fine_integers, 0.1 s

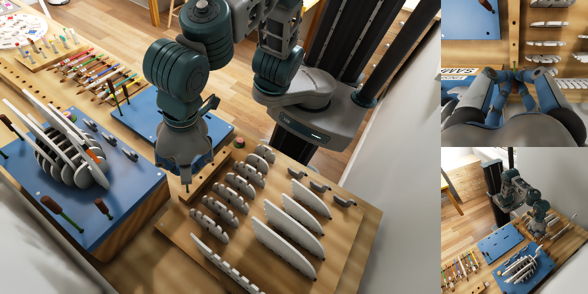R 591 -101 1015, 0 0 -100, 71 70 0, 10, tips 0 -14 158, 15 0 158, 0 15 158, -15 0 157. Base. Camera 802 110 1491, -52 -31 -80, -59 81 7
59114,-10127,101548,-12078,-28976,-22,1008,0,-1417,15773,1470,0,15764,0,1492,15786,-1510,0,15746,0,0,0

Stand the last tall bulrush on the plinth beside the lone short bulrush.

59118,-10128,101638,-12077,-28975,-21,0,0,-617,15273,70,0,14964,0,-8,14986,-210,0,15046,1,0,-1
